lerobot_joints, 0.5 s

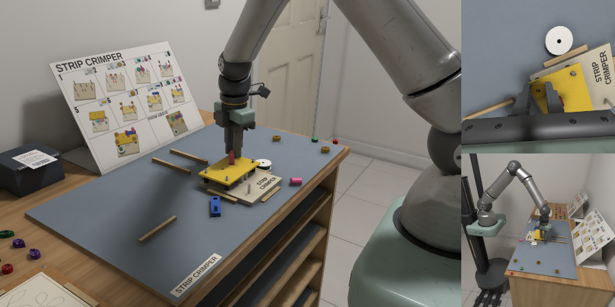R joints -11 38 -28 106 25 42 79, 539 -88 61, 0 0 -100, -95 33 0, 22. Torso joints 496. Base. Camera 23 670 486, 51 -74 -43, -82 -57 1
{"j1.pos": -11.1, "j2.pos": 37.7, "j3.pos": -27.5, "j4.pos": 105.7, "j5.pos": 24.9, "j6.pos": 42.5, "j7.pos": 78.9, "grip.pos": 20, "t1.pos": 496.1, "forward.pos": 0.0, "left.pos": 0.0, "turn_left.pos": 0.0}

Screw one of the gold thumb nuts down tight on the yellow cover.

{"j1.pos": -17.2, "j2.pos": 40.2, "j3.pos": -36.0, "j4.pos": 105.7, "j5.pos": 32.6, "j6.pos": 44.7, "j7.pos": 109.1, "grip.pos": 31, "t1.pos": 496.2, "forward.pos": 0.0, "left.pos": 0.0, "turn_left.pos": 0.0}
